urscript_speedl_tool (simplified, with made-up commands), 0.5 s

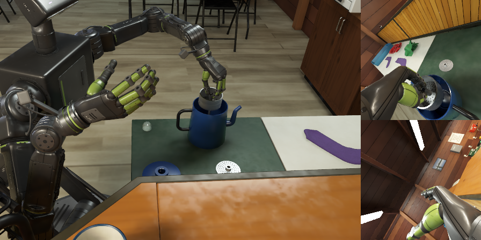R -88 348 618, 52 -47 72, 69 -27 -67, 96, tips 15 -12 123, 21 106 124, 4 106 125, -13 107 122, -28 104 102. L 157 690 1065, 0 100 -1, -86 0 52, 10, tips 15 -33 124, 24 -59 126, 7 -57 125, -10 -42 59, -21 -40 54. Base. Camera 909, 3 61 79, 100 -6 0

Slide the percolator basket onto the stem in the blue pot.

right: speedl(in_tool([0.000, 0.000, 0.000, 0.00, 0.00, 0.00]), a=5)
right: rq_move(0)
right: set_thumb([0.000, 0.000, 0.000])
right: set_index([0.000, 0.000, 0.000])
right: set_middle([0.000, 0.000, 0.000])
right: set_ring([0.000, 0.000, 0.000])
right: set_little([0.000, 0.000, 0.000])
left: speedl(in_tool([-0.008, 0.000, 0.015, 0.10, 0.07, 0.00]), a=5)
left: rq_move(255)
left: set_thumb([0.000, 0.000, 0.000])
left: set_index([0.000, 0.000, 0.000])
left: set_middle([0.000, 0.000, 0.000])
left: set_ring([0.000, 0.000, 0.000])
left: set_little([0.000, 0.000, 0.000])
set_base([0.000, 0.000, 0.000])
